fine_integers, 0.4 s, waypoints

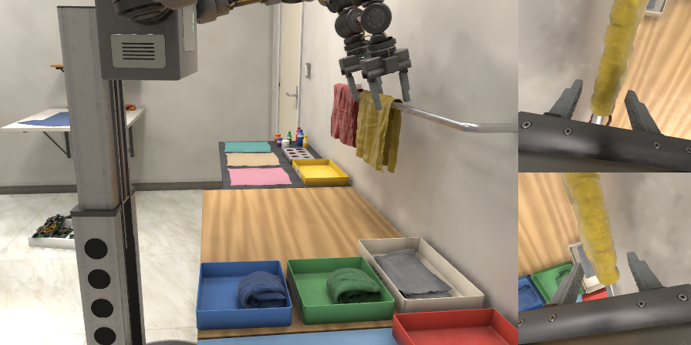R 653 -58 409, 28 2 -96, 96 10 28, 65. L 638 123 408, 28 -11 -95, -96 -9 -27, 64. Base. Camera 289 -1168 537, 2 96 -28, 100 -2 1
65277,-5835,40874,19657,21747,3046,6545,63822,12309,40766,-22027,20373,-4318,6363,0,0,0

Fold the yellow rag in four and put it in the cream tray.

65254,-5874,40696,19672,21748,3111,4045,63857,12413,40603,-22019,20351,-4349,3962,1,0,-1
